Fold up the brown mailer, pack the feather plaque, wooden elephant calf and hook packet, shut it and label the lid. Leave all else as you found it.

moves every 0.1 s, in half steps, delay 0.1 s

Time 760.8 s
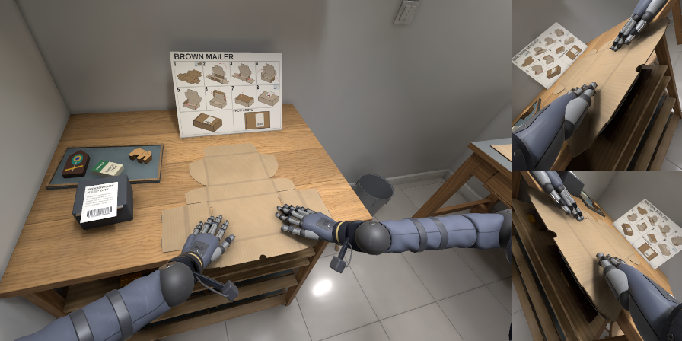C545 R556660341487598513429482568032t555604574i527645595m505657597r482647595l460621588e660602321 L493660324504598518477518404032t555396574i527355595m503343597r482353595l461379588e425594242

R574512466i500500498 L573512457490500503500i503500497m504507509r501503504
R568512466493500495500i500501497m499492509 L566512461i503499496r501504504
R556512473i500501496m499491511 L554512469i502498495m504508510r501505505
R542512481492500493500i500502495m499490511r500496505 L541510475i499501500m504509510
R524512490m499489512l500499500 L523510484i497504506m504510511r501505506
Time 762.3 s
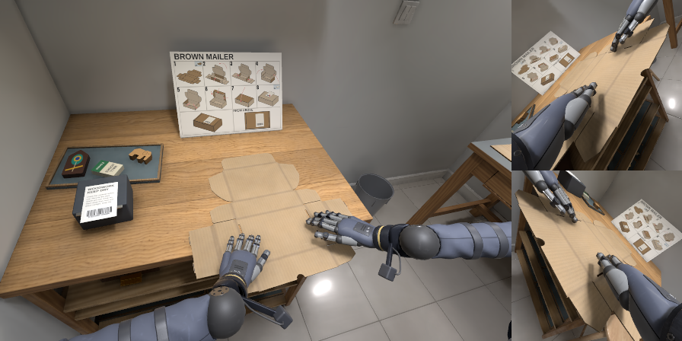C545 R574654338488599510425484564023t555604574i527643597m504642613r483642601l461621588e676590310 L512656313504598517479518404025t555396574i526356597m508356610r483359601l461379588e430604249

R523496591503478505500m500506494 L568508466516494497500m499501501e546566515
R522496585503480505500m500510490r500501499 L565510470516494497500i500499498m499499500e551570508
R519496575503482505500m501509491e489462523 L556508474514494497500i500498497m497492493l500501500e548562503
R513496558503484505500e483462529 L534506483510496497500i500498497m497491491
R511496546502488504500 L516504492m497493492
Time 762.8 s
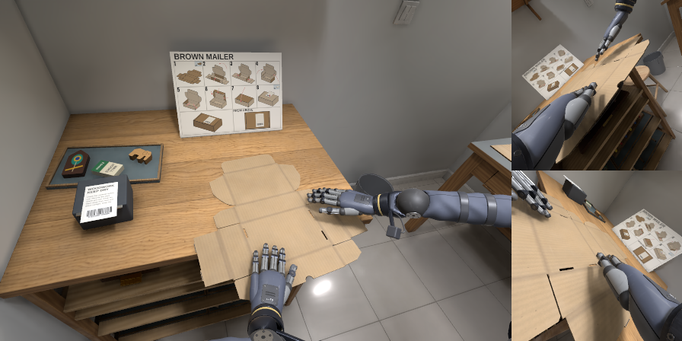C545 R580653361481598510415479548028t555604574i527643596m504652603r483645598l461621588e676580313 L529658306505595531485532406026t555396574i526359600m506352608r483356598l461380589e441621252

R511500539502490504500m500501499 L507504496502500499500m499496496l499496495
R511500541502492504500 L507506496
R510500542501490502500e496522502 L509506496503500501500
R513500554502486504500 L507508496
R518498569503482505500 L504512498
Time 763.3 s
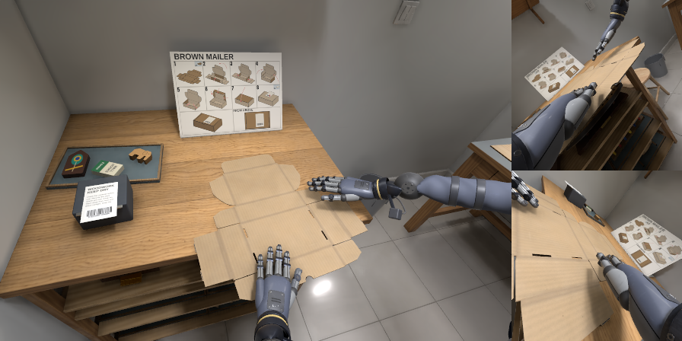C545 R582653373478597509411476539029t555604574i527643596m504653602r483645598l461621588e672578318 L531659305505594534485534407029t555396574i526359600m505346602r483356598l461380588e444624251

R519498580503480505500 L502516499
R517500581504478507500 L500516500
R516504577504480507500 L500514500
R513514563504484504500 L499512498i500499498
R508524547504488503500 L499512498i500498497
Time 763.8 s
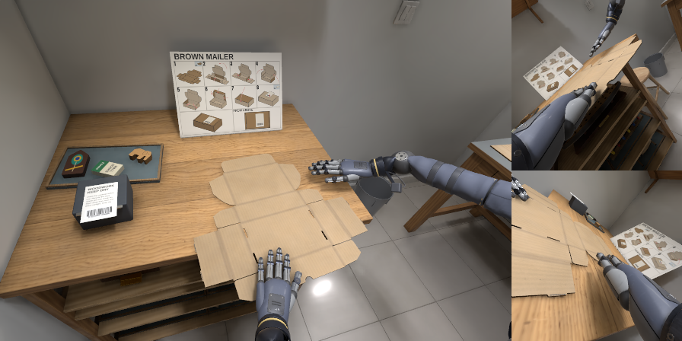C545 R586653394470595506407469522029t555604574i527643596m504653602r483645598l461621588e663590324 L532663305505594534485534407029t555396574i526358599m505346602r483356598l461379588e445625250

R502538537502490504500 L498512501
R494546529503492505500 L500512500i501497496m500499498
R474534515 L500508500
R453512503500500500500 L500504500m499500500
R443500497 Li500498497m499502502
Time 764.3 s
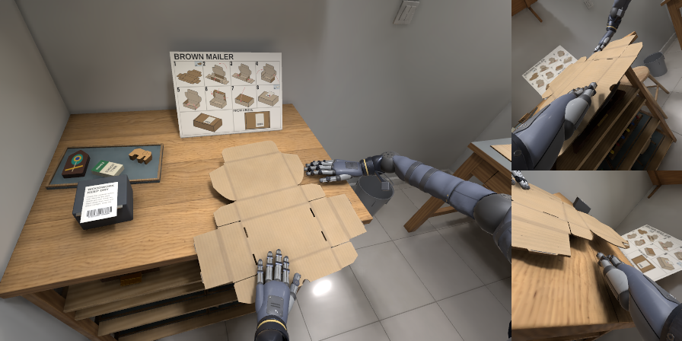C545 R581662402466594505407466514029t555604574i527643596m504653602r483645598l461621588e648599330 L532665305505594534485534407029t555396574i527359600m505345600r483355597l461379588e445626249

R442500495 Li500500499m500502502
R443500497 Lm500502502r499500500
R445500498 L500500500i500500499
R466500499 L500490500i500496495m500501502
L500482500i500495494m500501502
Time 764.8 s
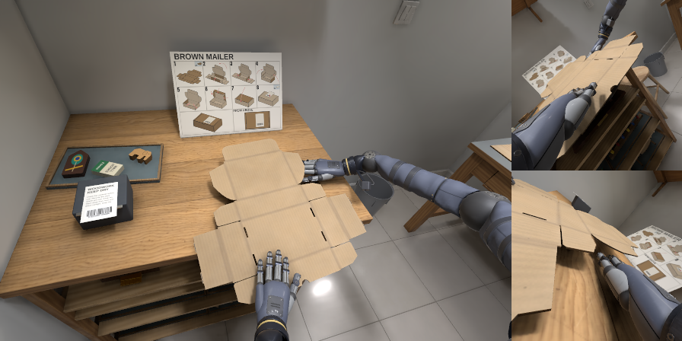C545 R567662401466594505407466514029t555604574i527643596m504653602r483645598l461621588e643600333 L532665305505594534485534407028t555396574i526361602m504347602r482355597l461379588e445626249

L500478500i500495493m500500501r501500500e496494511
L500478500i500497496e497494513
L498480505i500500499m500500499
L495486516m500498498
L484490548502500499500i500500499
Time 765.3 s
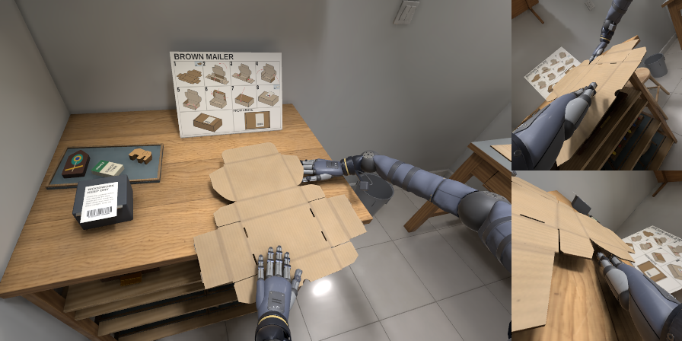C545 R567662401466594505407466515029t555604574i527643596m504653602r483645598l461621588e643601333 L531660306505594534485534407028t555396574i526360601m504348604r483355597l460379588e445625251

L473496580i501496495m500498498
R500500500 L469496596502500499500i501496495m500498497e485464537
L470498593e488466535
R504500498 L481506556m500500499e495484518
R508500498 L495518516m500501501e500502500
